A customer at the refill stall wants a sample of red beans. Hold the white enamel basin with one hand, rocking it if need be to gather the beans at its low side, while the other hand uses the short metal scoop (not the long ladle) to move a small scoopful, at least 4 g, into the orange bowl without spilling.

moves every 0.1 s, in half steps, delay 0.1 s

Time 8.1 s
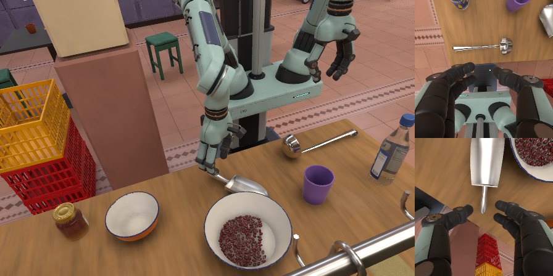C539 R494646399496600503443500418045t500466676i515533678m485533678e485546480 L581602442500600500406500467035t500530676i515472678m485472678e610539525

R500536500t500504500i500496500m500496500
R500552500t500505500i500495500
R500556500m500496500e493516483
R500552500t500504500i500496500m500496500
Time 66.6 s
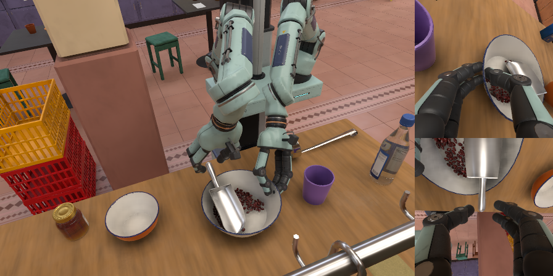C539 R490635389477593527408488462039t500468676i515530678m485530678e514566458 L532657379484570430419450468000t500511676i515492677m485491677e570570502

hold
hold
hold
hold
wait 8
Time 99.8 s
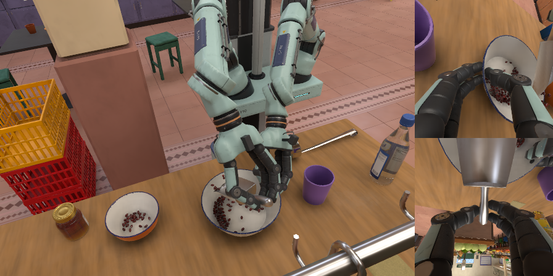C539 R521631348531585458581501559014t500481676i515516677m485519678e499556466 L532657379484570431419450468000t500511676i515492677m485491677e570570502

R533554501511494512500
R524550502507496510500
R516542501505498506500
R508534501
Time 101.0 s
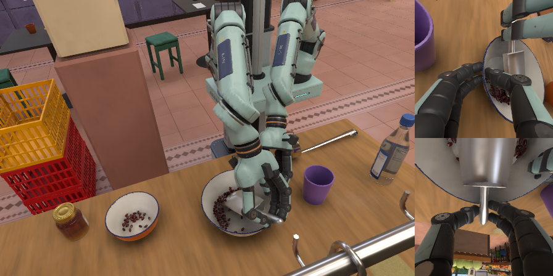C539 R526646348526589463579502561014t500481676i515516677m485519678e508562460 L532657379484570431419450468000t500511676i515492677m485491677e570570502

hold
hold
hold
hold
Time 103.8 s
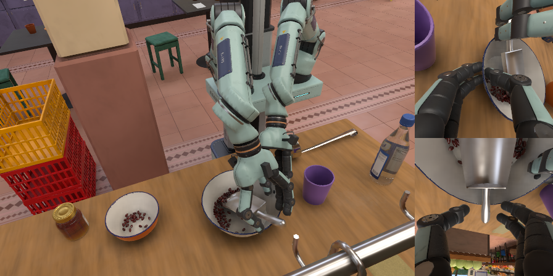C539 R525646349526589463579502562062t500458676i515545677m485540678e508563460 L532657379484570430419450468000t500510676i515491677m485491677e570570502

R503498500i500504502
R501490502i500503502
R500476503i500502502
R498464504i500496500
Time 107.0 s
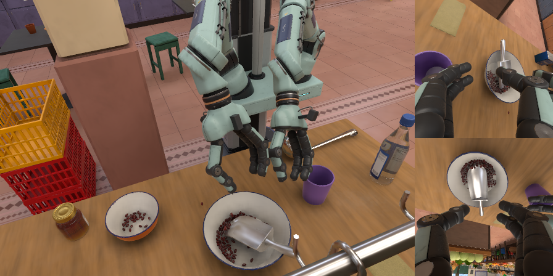C539 R510619358526589463579502562060t500458676i515541678m485540678e499550472 L544631374496569428426449455050t500537676i515465678m485465678e571563508

L530448542
L525462531
L513480518
hold
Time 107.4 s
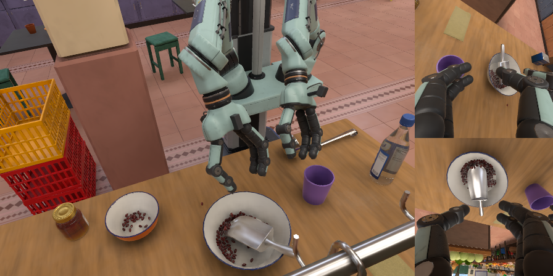C539 R510619358526589463579502562060t500458676i515541678m485540678e499550472 L549622381496569428426450455050t500537676i515465678m485465678e575554515

L500498500
hold
hold
hold
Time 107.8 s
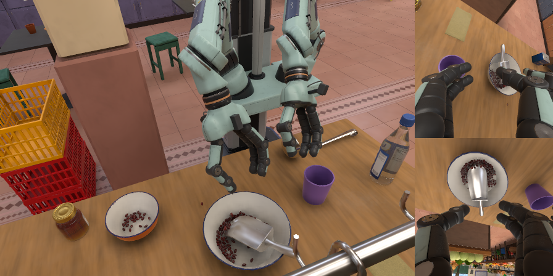C539 R510619358526589463579502562060t500458676i515541678m485540678e499550472 L549622382496570428426450455050t500537676i515465678m485465678e575554515

hold
hold
hold
hold
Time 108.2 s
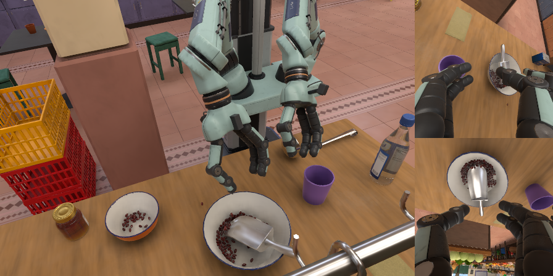C539 R510619358526589463579502562060t500458676i515541678m485540678e499550472 L549622381496570428426450455050t500537676i515465678m485465678e575554515

hold
hold
hold
hold
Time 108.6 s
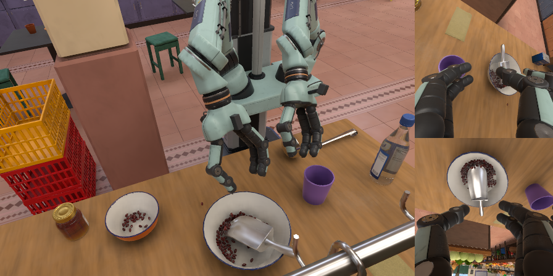C539 R510619358526589463579502562060t500458676i515541678m485540678e499550472 L549622381496570428426450455050t500537676i515465678m485465678e575554515

done
